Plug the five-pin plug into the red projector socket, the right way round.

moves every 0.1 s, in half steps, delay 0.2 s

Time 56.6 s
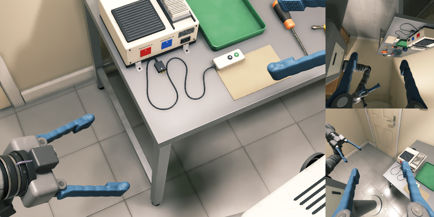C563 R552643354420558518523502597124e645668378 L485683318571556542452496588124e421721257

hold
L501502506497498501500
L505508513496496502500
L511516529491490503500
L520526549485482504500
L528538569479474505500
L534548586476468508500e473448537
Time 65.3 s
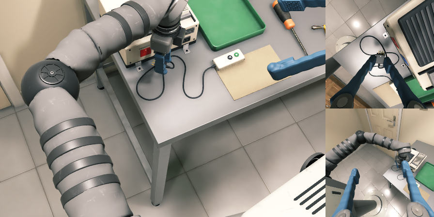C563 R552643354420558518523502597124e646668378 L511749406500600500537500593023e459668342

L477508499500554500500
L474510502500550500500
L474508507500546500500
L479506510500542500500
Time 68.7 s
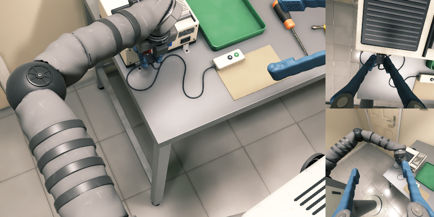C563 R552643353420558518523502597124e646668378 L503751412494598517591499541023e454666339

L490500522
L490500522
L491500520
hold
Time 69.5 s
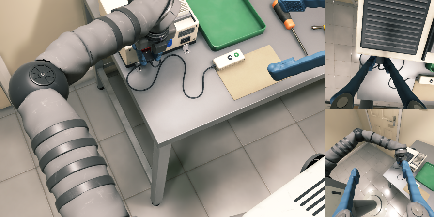C563 R552643353420558518523502597124e646668378 L502751413494598516591499541023e455666340

hold
hold
hold
L499500504
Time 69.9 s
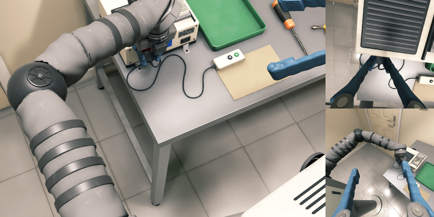C563 R552643354420558518523502597124e646668378 L502751413493598518591499541023e454667340

L496500509
L494500516
L492500519
hold
hold
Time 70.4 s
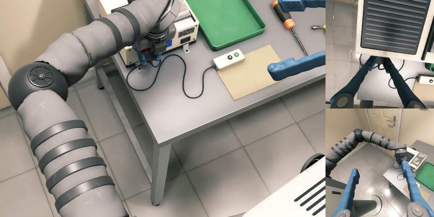C563 R552643353420558518523502597124e645668378 L502751413494598516591499541023e455667340

L494500513
L497500508
L498500503
L501500498
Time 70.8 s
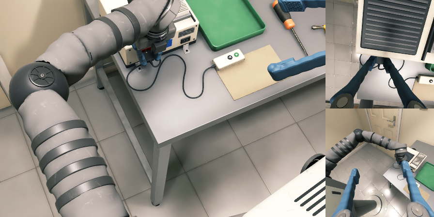C563 R552643353420558518523502597124e645668378 L502751413494599516591499542023e455667340

hold
hold
hold
L501500498500500500537
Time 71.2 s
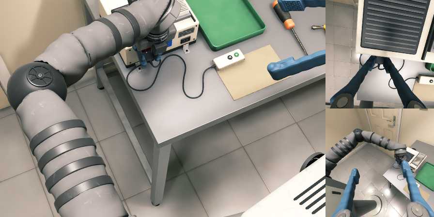C563 R552643354420558518523502597124e646668378 L502751413493598518591499541023e454667340

hold
hold
hold
hold
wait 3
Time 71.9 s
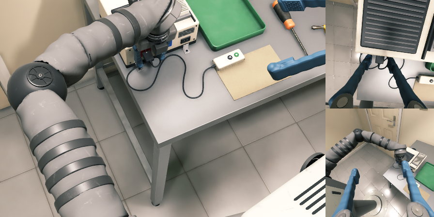C563 R552643354420558518523502597124e646668378 L502751413493598518591499541058e454667340

L500498500
L502490497
L503480492
L506462484
L511444473
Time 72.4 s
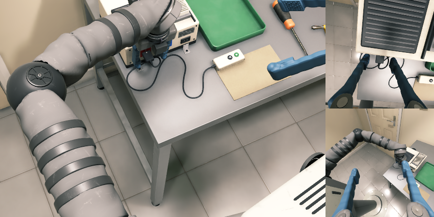C563 R552643354420558518523502597124e646668378 L502750413493598518591499541060e454666340

L520428456
L527420441
L530424438
L526434443498500499500
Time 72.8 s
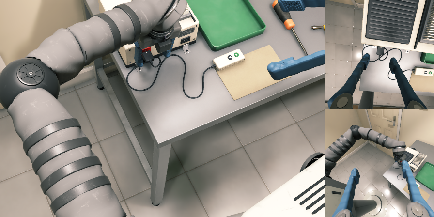C563 R552643354420558518523502597124e646668378 L505740407493598518591499541060e452661338

L519454457
L513470470
L507484486
hold
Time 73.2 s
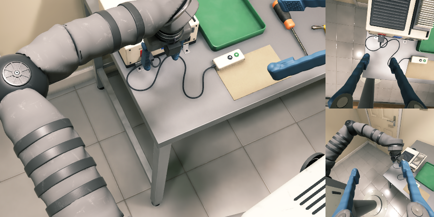C563 R552643354420558518523502597124e645668378 L509730398494598518591498541060e450653334

L501498498
hold
hold
hold
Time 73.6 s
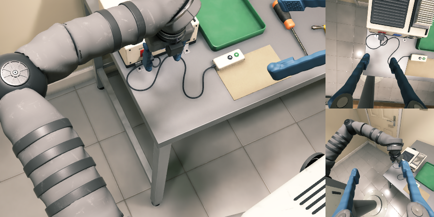C563 R552643354420558518523502597124e646668378 L510728397494598518591498541060e450651334

hold
hold
hold
hold
